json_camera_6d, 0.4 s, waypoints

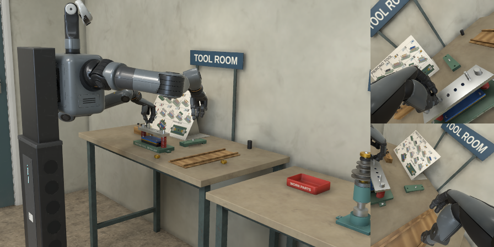R 56 -38 2062, -1 98 21, 38 -19 90, 58, tips 16 9 124, 27 84 125, 6 84 125, -13 40 67. L -195 -15 2304, 3 97 25, -77 19 -61, 4, tips 17 -36 123, 24 -58 125, 6 -55 125, -13 -42 56. Base. Camera 1393, 1 -98 -20
{"right": {"position": [0.056, -0.038, 2.062], "rotation": [-0.924, -0.085, 0.372, 0.381, -0.189, 0.905], "gripper": 0.058, "thumb": [0.016, 0.009, 0.124], "index": [0.027, 0.084, 0.125], "middle": [0.006, 0.084, 0.125], "ring": [-0.013, 0.040, 0.067]}, "left": {"position": [-0.195, -0.015, 2.304], "rotation": [0.641, 0.177, -0.747, -0.767, 0.186, -0.614], "gripper": 0.004, "thumb": [0.017, -0.036, 0.123], "index": [0.024, -0.058, 0.125], "middle": [0.006, -0.055, 0.125], "ring": [-0.013, -0.042, 0.056]}, "base": [0.000, 0.000, 0.000]}

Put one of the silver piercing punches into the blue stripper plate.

{"right": {"position": [0.056, -0.039, 2.062], "rotation": [-0.924, -0.085, 0.372, 0.381, -0.189, 0.905], "gripper": 0.059, "thumb": [0.016, 0.009, 0.124], "index": [0.027, 0.084, 0.125], "middle": [0.006, 0.085, 0.125], "ring": [-0.013, 0.040, 0.067]}, "left": {"position": [-0.195, -0.012, 2.305], "rotation": [0.640, 0.175, -0.748, -0.767, 0.187, -0.613], "gripper": 0.000, "thumb": [0.018, -0.046, 0.120], "index": [0.024, -0.052, 0.123], "middle": [0.006, -0.050, 0.122], "ring": [-0.013, -0.042, 0.056]}, "base": [0.000, 0.000, 0.000]}
